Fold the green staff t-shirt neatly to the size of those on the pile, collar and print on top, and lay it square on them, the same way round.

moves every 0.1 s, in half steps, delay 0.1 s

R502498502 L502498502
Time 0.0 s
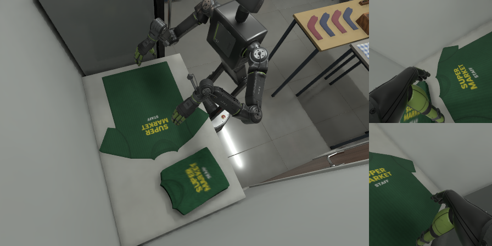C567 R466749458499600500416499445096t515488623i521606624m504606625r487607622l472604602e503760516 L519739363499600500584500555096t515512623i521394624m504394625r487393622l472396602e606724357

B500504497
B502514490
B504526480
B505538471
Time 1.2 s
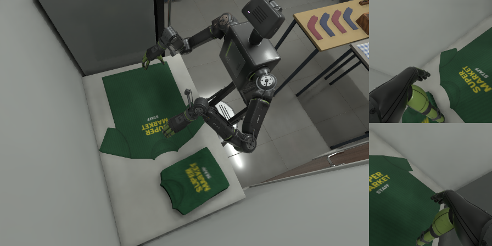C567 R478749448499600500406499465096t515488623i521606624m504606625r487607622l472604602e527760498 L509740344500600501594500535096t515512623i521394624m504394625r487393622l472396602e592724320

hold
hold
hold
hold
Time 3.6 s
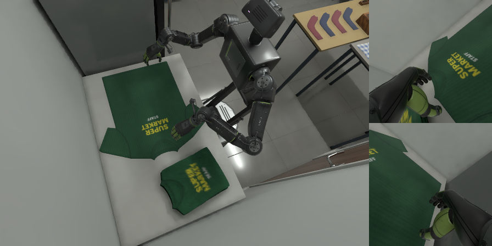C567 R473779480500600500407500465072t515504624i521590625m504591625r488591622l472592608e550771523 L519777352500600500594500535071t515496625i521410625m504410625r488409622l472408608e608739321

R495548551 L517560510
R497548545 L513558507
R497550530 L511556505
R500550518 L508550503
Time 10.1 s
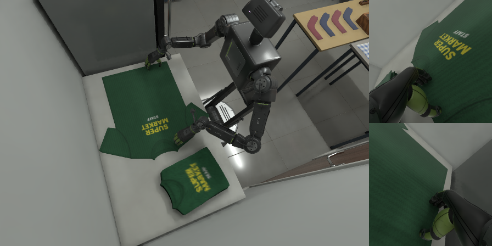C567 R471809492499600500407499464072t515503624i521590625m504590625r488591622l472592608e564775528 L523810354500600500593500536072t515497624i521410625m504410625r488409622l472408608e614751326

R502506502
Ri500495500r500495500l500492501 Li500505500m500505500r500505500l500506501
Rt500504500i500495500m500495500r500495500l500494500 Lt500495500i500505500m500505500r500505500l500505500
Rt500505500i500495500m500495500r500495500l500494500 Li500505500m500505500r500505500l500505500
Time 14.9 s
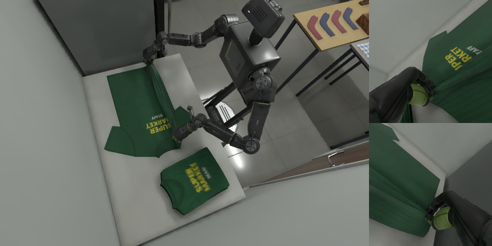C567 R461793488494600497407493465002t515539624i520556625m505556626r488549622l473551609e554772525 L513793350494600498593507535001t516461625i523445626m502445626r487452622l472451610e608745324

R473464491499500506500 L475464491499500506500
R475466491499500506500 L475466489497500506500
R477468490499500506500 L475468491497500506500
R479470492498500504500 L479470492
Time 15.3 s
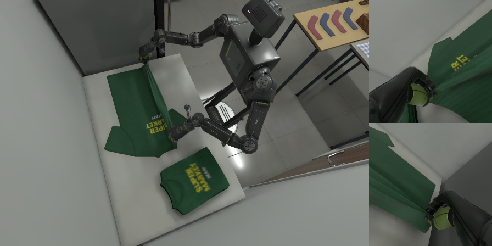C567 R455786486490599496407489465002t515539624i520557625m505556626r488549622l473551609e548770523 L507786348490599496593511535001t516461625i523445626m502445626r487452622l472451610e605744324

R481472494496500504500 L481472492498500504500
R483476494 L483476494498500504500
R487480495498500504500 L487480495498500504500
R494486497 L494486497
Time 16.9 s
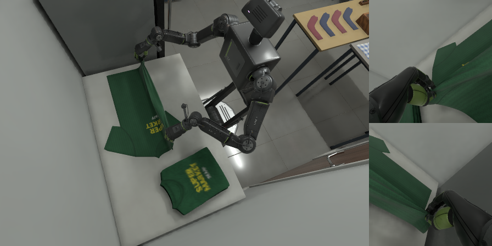C567 R450780484486599495407485465002t516539624i520557625m505556626r488549622l473551609e543768521 L502780346486599495592514535001t516461625i523445626m502445626r487452622l472451610e602743324

R481474492498500504500 L481474492498500504500
R477470492499500506500 L479470490499500506500e484486500
R473464491497500506500 L475464491497500508500
R473462491497500508500 L473462489497500508500
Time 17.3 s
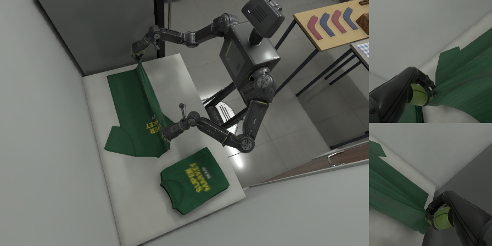C567 R445774482482598493408481465002t516540624i520557625m505556626r488549622l473551609e538765519 L497774344482598493592519535001t516461625i523445626m502445626r487452622l472451610e598740324

R471462489497500508500 L471460487497500508500
R469458487497500508500 L469458487497500508500
R467454487497500508500 L467456487497500508500
R465456488497500510500 L466456485497500508500
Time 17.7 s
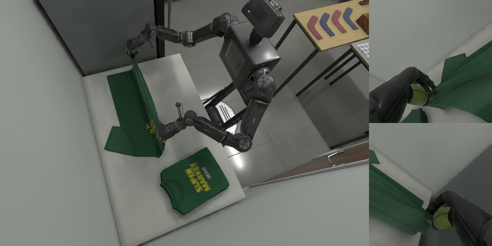C567 R437765479477597491409475466002t516540624i520557625m505556626r488549622l473551609e532762516 L489765341476597491590525534001t516461625i523445626m502445626r487452622l472451610e594738325

R467456487497500510500 L466456485497500508500
R469456487497500508500 L467456487497500508500
R469458489497500508500 L471458487497500508500
R471462491497500508500 L473462489497500508500
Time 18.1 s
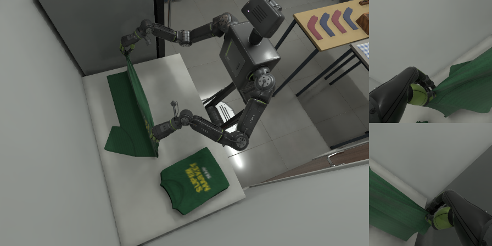C567 R428755476470595488412468466002t516540623i521557625m505556627r488549622l473551609e526757512 L480755337470595489589532534001t516461624i523445626m502445626r487452622l472451610e588736326

R475464491497502508500 L475464489497500508500
R477466492497502506500 L477468490497500508500
R481470492499500506500 L481472492497500506500
R485476493 L485476493498500504500
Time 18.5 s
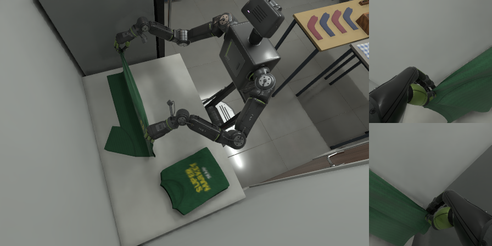C567 R423749474466593487413463467002t516540623i521557625m505557627r488549622l473551609e522753509 L475749335466593487587537533001t516461624i523445626m502445626r487452622l472451610e585734328

R492486497498500504500 L494484497
hold
hold
R504496502500500500500
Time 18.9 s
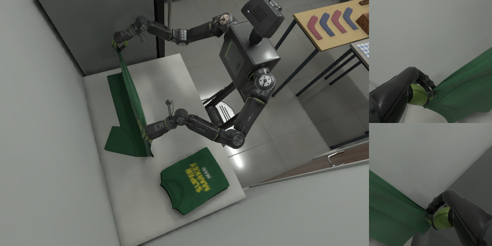C567 R422748474465593486413462468002t516540623i521557625m505557627r488549622l473551609e522752509 L474748335465593487587537533001t516461624i523445626m502445626r487452622l472451610e584733328

L502498500
hold
hold
hold
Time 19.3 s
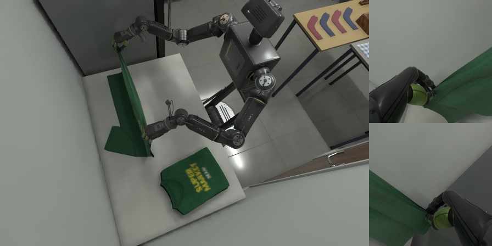C567 R422748474465593487413462468002t516540623i521557625m505557627r488549622l473551609e522752509 L474748335465593487587537533001t516461624i523445626m502445626r487452622l472451610e584733328

hold
hold
hold
hold
hold
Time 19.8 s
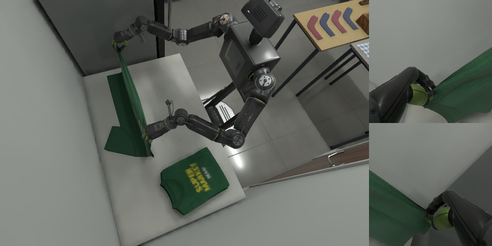C567 R422748474465593487413462468002t516540623i521557625m505557627r488549622l473551609e522752509 L474748335465593487587537533001t516461624i523445626m502445626r487452622l472451610e584733328

hold
R504498500 L504498500
R510502503 L510502503
R519508506 L519508506498500502500
R523512508500500502500 L523512506e517506492
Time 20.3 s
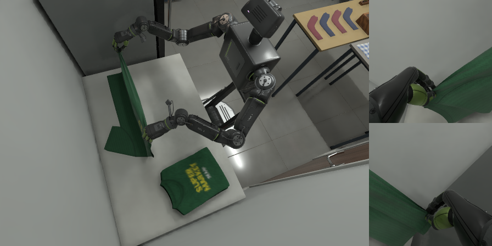C567 R423749474465593487413462467002t516540623i521557625m505557627r488549622l473551609e523753510 L476749336465593486587538533001t516461624i523445626m502445626r487452622l472451610e585734327

R523512508 L525514507500500502500e517506492
R525514509498500502500 L525514509500500502500e519510494
R525516509 L527516507498500502500
R527518511498500502500 L529518509
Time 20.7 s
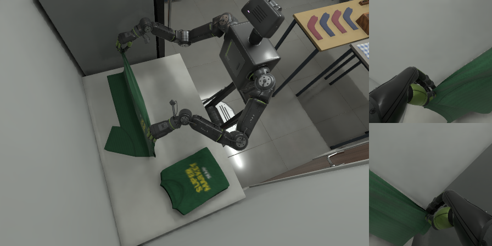C567 R428753476463592486414461468002t516540623i521557625m505557627r488549622l473551609e528758513 L480752337464592486586539533001t516461624i523445626m502445626r487452622l472451610e590736326

R531518511 L529518511500500502500
R531520511500500502500 L531520511500500504500
R531522511500500502500 L531524511
R531526513498500502500 L531526511498500502500
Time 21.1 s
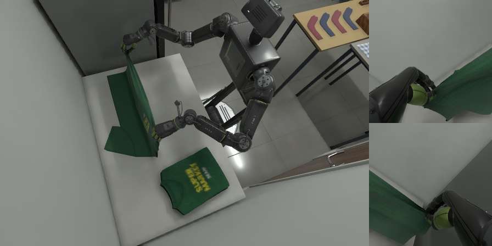C567 R434757478462591486414459468002t516540623i521557625m505557627r488549622l473551609e535763516 L486757340462591486585541532001t516461624i523445626m502445626r487452622l472451610e596739324

R531528513498500504500 L531528513
R531530511 L531530513498500502500
R533532511498500502500e539526506 L533530511498500504500
R533532513498500502500e541526506 L533532511
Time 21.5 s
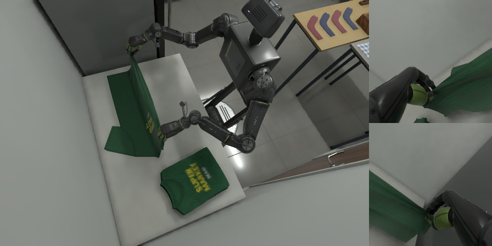C567 R440764481460590485415457468002t516540623i521557625m505557627r488549622l473551609e544769519 L493764342460590484584543532001t516461624i523445626m502445626r487452622l472451610e603743324

R533532513498500504500 L535532512500500502500
R535532512 L536532514500500504500
R536534514498500502500 L535534512498500504500e530510499
R535534512498500504500 L535534512
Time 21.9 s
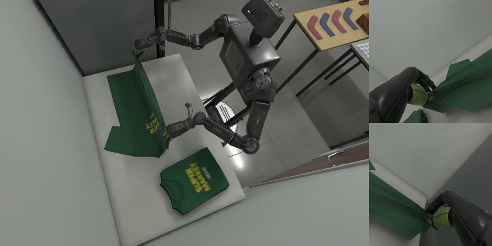C567 R448772484458589484416455469002t516541623i521558626m505557627r488549622l473551609e554774522 L500772345458589484583545532001t516461624i523445626m502445626r487452622l472451610e610746324

R535534512 L536534514498500502500
R535534512498500502500 L535536512498500504500
R536534514498500504500 L535536512
R536536514 L535534512498500502500
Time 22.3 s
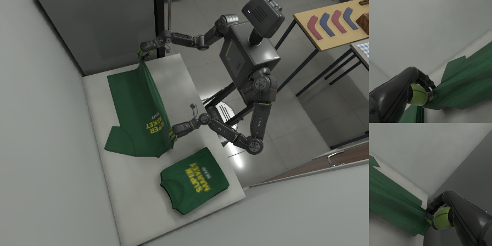C567 R455780486455588483418452470002t516541623i521558626m505557627r488549622l473551609e565777525 L507780347455588483582548531001t516461624i523445626m502445626r487452622l472451610e617749325

R535534512498500502500 L536534514498500504500
R535532512498500504500 L536534514
R536532514l500499500 L535532512500500502500
R536530514498500504500 L535530512498500504500
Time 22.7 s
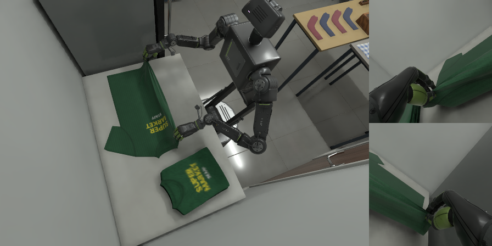C567 R464789490453587483419450470002t516541623i521558626m505557627r488549622l473551609e576778527 L516789351453587482581550531001t516461624i523445626m502445626r487452622l472451610e624752326

R535528512 L535528512498500504500
R535528512498500504500 L535526512498500504500
R535526512498500504500 L535526512498500504500e525502505
R533524513498500504500 L533526513498500504500
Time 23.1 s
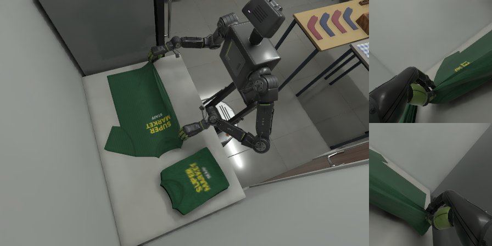C567 R470795492451585481420447470001t516541623i521558626m505557627r488549622l473550609e586777530 L522794353451585481579553530001t516461624i523445626m502445626r487452622l472451610e630753328

R531524513498500504500 L531524513498500504500
R529524513498500504500m500484492 L529524513498500504500
R529522511 L529520511
R527518509498500502500 L527518509498500502500
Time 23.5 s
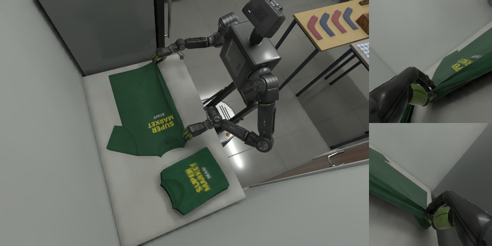C567 R477800495448583481422444471002t516541623i521558626m506557627r488549622l473550609e594775533 L529800356448583480578555530001t516461624i523445626m502445626r487452622l472451610e635755330

R527516509 L527516509
R525514511500498502500 L525514509500500502500
R523510510 L523510510
R523510508498500502500 L521510508
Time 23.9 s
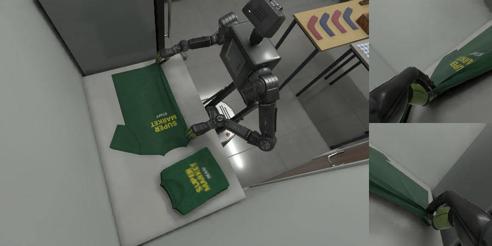C567 R482804497447582480423443471002t516541623i521558626m507557627r488549622l473550609e598772537 L534804358447582480577557529001t516461624i523445626m502445626r487452622l472451610e639755332

R519510506 L519510506498500502500
R511506505 L512506503
R504500502 L504502502500500500500
L500498500
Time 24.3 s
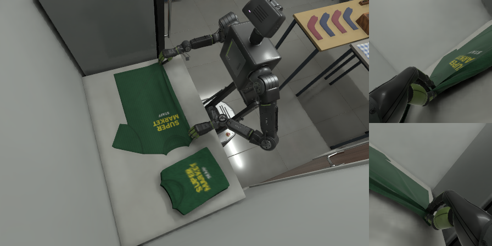C567 R485805498446582479423442471002t516541623i521558626m507557627r488549622l473550609e601770538 L538805359446582479577557529001t516461624i523445626m502445626r487452622l472451610e641756332

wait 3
L500498498
R498498498
hold
R500500500
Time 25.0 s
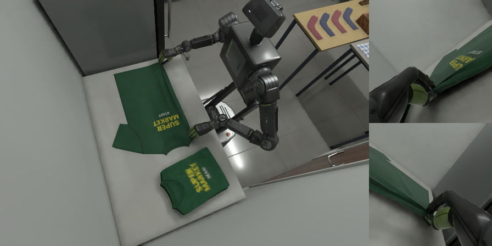C567 R485805498446582479423442471002t516541623i521558626m507557627r488549622l473550609e600770538 L538805359446582480577557529001t516461624i523445626m502445626r487452622l472451610e641755332

L500500500
hold
Rt504533482i499479491m498485493r500501500l500501500 Lt504463479i497521490m503513493r500499500l500499500
Rt502516492i500492496m498497496r499509501l498509502 Lt502481491i498507496m502501497r499490502l498493501
Rt499487501i500512500m499516499r499521501l498523502 Lt500511500i499486500m501488499r498474502l498475502
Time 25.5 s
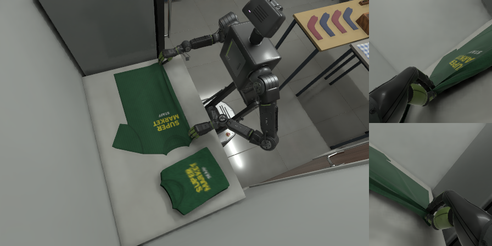C567 R485806498446582479423442471001t516541623i521559626m504557627r487552622l472553610e600770538 L538805359446582479577557529001t516460624i520444626m505444626r487450622l472449610e641756332

Rt499470502i500519500m500521500r499529500l500531500 Lt499529501i501479500m499476500r500466501l500468500
Rt499467501i500523499m500518499r501520499 Lt499532501i500476500m500477500r501477499
Rt500480500i500515499m500513499r501510499 Lt499520500r502489498
Rt500493499i500506499m500507499r501506499l501504499 Lt500506499l501495499
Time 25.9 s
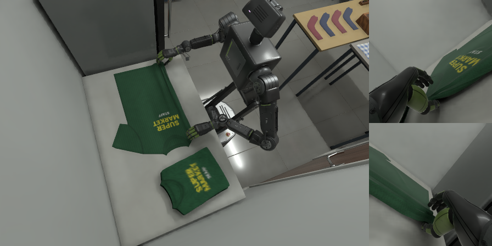C567 R485805498446582479424442471051t515514624i521582625m504579625r487579622l472583610e600770538 L538805359446582479576558529054t515488625i521419626m504419626r487418622l472418610e641756332

Li500499500
Rt499496500
Rt499495501i500499501
hold
Rt500494500
Rt500494500
Rt499493500
hold
R502500502t499493500 L502498500
R504500502t499493500 L502496502
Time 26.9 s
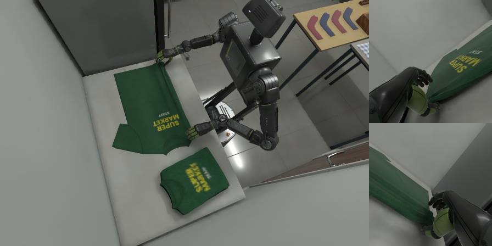C567 R485805498446582479423442471055t515513624i521582626m504583625r488583622l472585610e601770538 L538805359446582480577557529056t515489624i521418626m504417625r488417622l472415610e641755332

Rt499493500
L502498500
R504498502 L504496502
R508494503502500498500 L506492503502500498500
